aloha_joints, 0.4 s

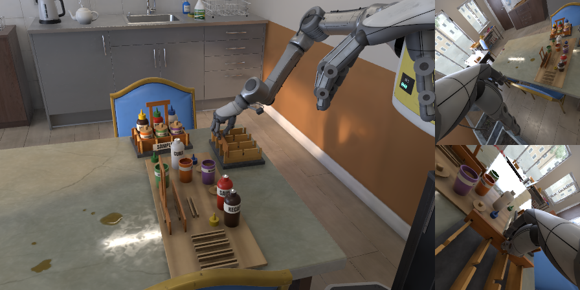R joints 32 81 -83 93 -19 -18 99, 558 -515 90, 13 -18 -97, 97 22 9, 0, tips 18 44 134, 25 59 135, 7 59 135, -11 46 60. L joints 21 86 26 130 103 -93 25, 454 399 590, 0 0 -100, -91 42 0, 104, tips 9 10 133, 25 -112 135, 7 -113 135, -11 -113 131. Torso joints 836. Base. Camera 694 829 763, -8 -88 -47, -100 8 1
[0.367, 1.504, 0.459, 2.265, 1.804, -1.619, 0.443, 1.00, 0.009, 0.010, 0.133, 0.025, -0.112, 0.135, 0.007, -0.113, 0.135, -0.011, -0.113, 0.131, 0.560, 1.413, -1.450, 1.621, -0.331, -0.311, 1.730, 0.00, 0.018, 0.044, 0.134, 0.025, 0.059, 0.135, 0.007, 0.059, 0.135, -0.011, 0.046, 0.060, 0.836, 0.000, 0.000, 0.000]

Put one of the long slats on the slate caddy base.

[0.367, 1.504, 0.459, 2.265, 1.804, -1.619, 0.443, 1.00, 0.009, 0.010, 0.133, 0.025, -0.112, 0.135, 0.007, -0.113, 0.135, -0.011, -0.113, 0.131, 0.544, 1.398, -1.435, 1.603, -0.344, -0.307, 1.734, 0.00, 0.023, 0.092, 0.103, 0.020, 0.033, 0.120, 0.004, 0.034, 0.119, -0.011, 0.046, 0.060, 0.836, 0.000, 0.000, 0.000]
